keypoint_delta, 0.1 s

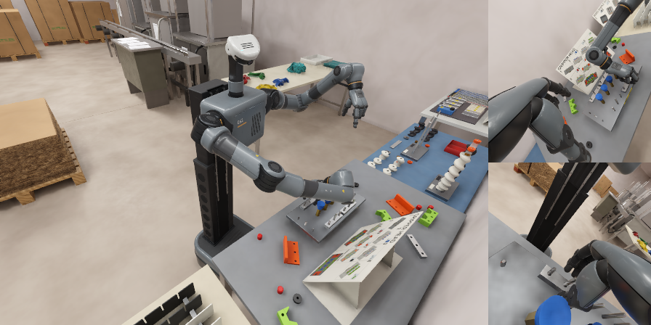R 335 799 761, -1 100 2, -65 -2 76, 37, tips 17 18 124, 26 72 125, 6 71 124, -13 40 66. L 523 490 994, 1 100 0, -20 0 98, 71, tips 17 13 121, 29 -105 123, 6 -44 75, -13 -40 66. Base. Camera 898, 1 61 79, 100 -2 0

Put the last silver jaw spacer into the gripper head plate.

R491454490495501502504501498t500504500i500500500m500500500r500500501 L499500500500499505502499496t500500500i500500500m500500500r500500500 B500500500
